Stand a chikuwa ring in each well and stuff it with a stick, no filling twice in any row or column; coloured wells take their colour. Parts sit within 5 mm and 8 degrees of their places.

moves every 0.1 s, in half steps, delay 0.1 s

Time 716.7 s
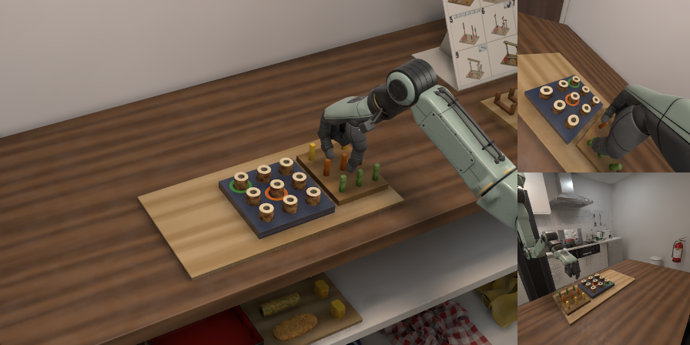C539 R546764589500600499434500575021t519529649i520584650m508553588r487548580e624736511

R507532505502532499500
R500528500502522499500
R499518498499510498500
R500508500
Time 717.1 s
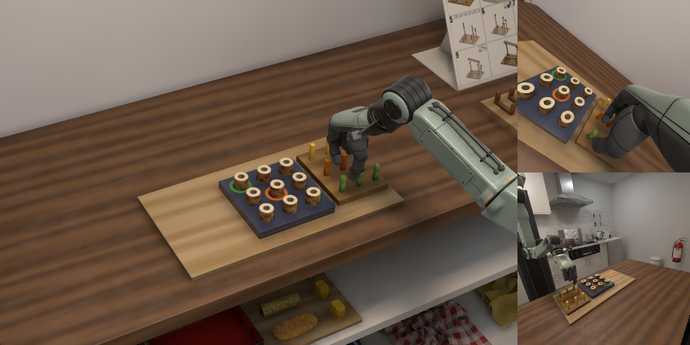C539 R548770590500600500451500587020t519529649i520584650m508552589r487548580e627736509

hold
hold
hold
R498510501t500505499i500498500
R498520501t500507499i500496500
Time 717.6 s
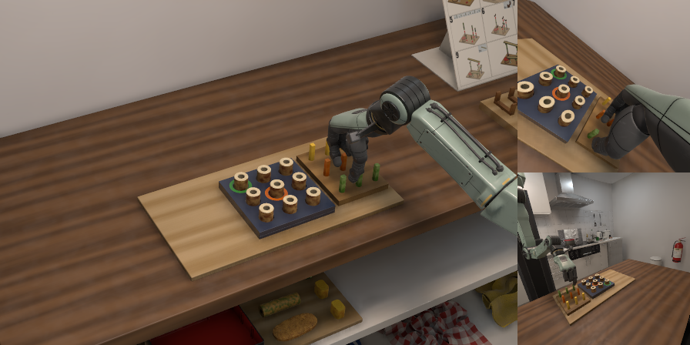C539 R548771590500600500451500587020t519529649i520584650m508552589r487548580e626736509

R500522500t500506500
R502520499i500496500
R500514500t500503500i500496500
R500508500t500504500i500496500
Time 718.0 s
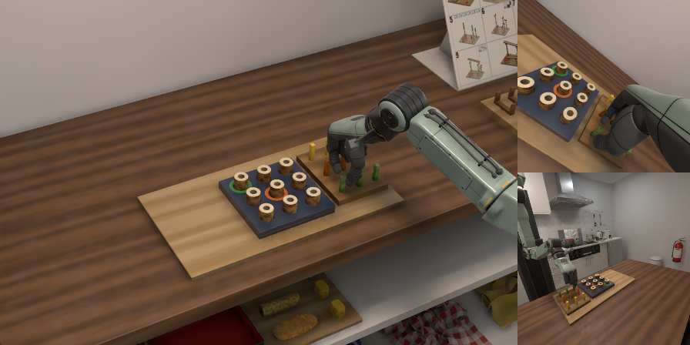C539 R548776590500600500451501587012t519535649i520580650m508552589r487548580e627736508

R500504500t500505500i500496500
R500502500t500504500i500496500
Rt500504500i500496500
Rt500504500i501496500
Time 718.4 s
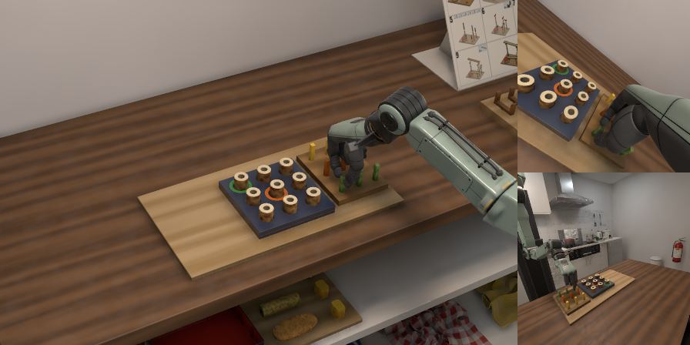C539 R548777590500600500451500587004t519540649i521575650m508552589r487548580e627736508

Rt500504500i501496500
R500498500t500504500i501496500
R500482500500502500500t500505500i500496500
R497464499500504500500t500502499i500498499
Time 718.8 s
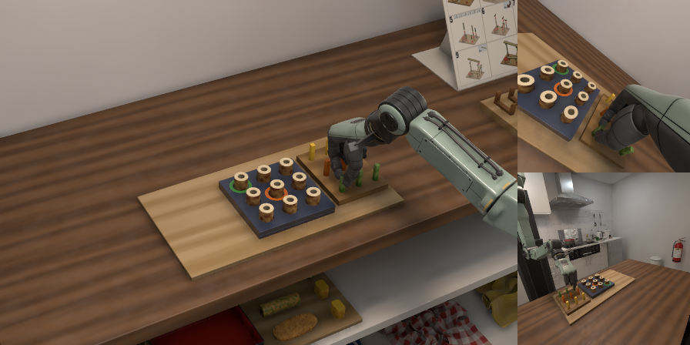C539 R548777590500600500451500587000t520544649i522571650m508552590r487548580e627736508

R483446489500504500500t500504498i500496498m500500497r500500497
R464438479500504500500m500499496r500500496
R443452469500504500500t501506499i501494499m500500496
R427474462500506500500t501506499m500500496r500500497
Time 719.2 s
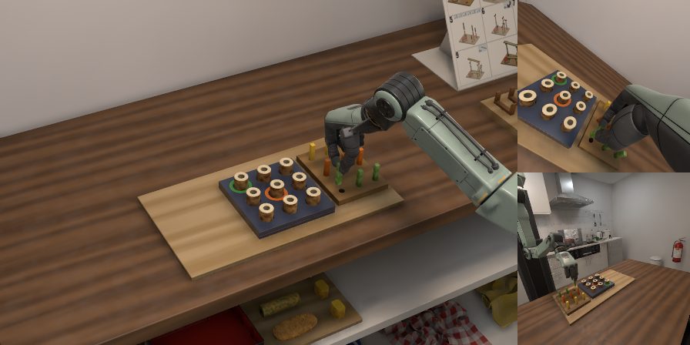C539 R544766588500600500454500589000t519545648i521570650m508552587r487549577e624736511

R426492458m500500496r500500497
R429500461500504500500m500500496r500500497
R440504468498506501500
R455504474498504501500m500501498r500501498
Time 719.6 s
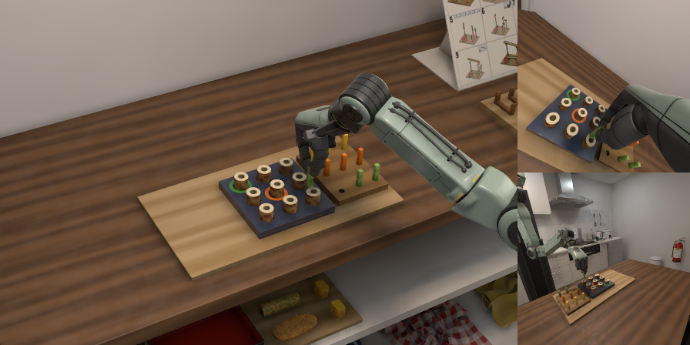C539 R528763579500600501457499590000t519545649i522570650m508552582r487549573e615735514

R470506482500502500500
R481506490
R491504496
hold
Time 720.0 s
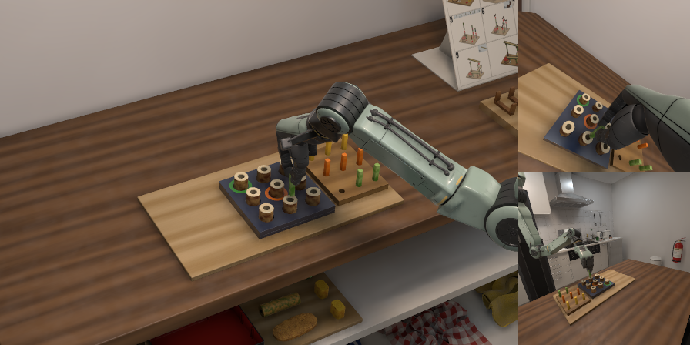C539 R520764575500600500459500591000t519545649i522570650m508553580r487550571e611734515

hold
R502504499
R503508496
R503514496
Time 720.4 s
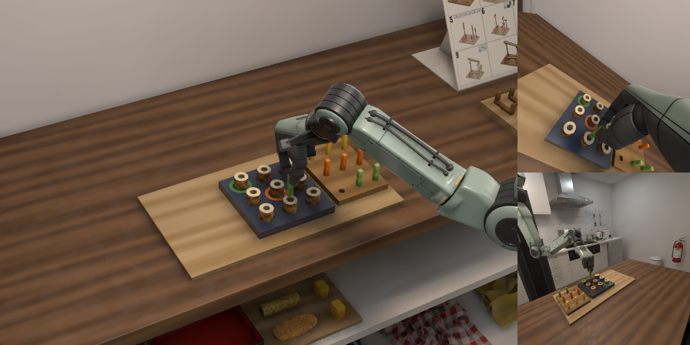C539 R520764575500600500459500591000t519545649i522570650m508553580r487550571e611734515

R501520497
R500530500
R500536500
R500532500
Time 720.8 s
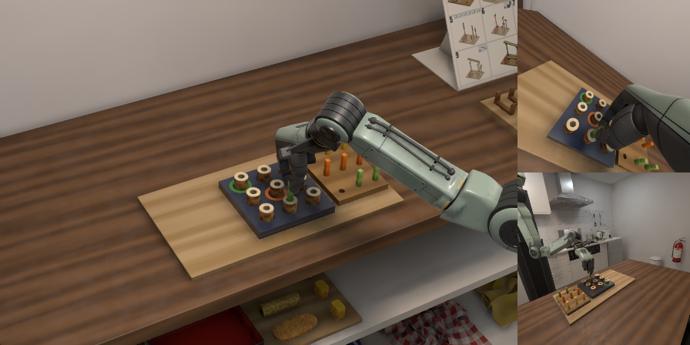C539 R520769574500600500459500591000t519545649i522570650m508553580r487550571e612734514

R502522499
R502510499
hold
R500500500
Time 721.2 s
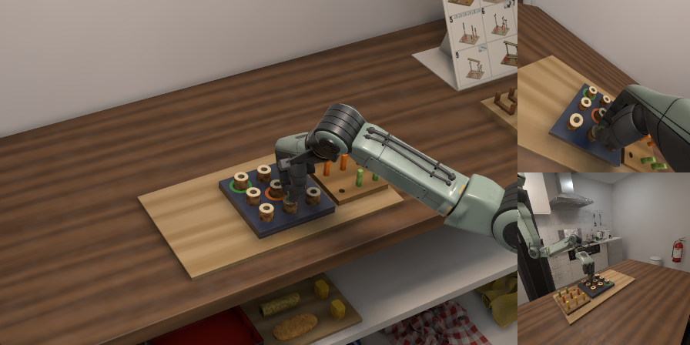C539 R520774574500600500459500591000t519545649i522570650m508553580r487550571e614735514

hold
Rt501504499i500496499
R500500500t500501500i500499500
R500502500t500499500i500501500
hold
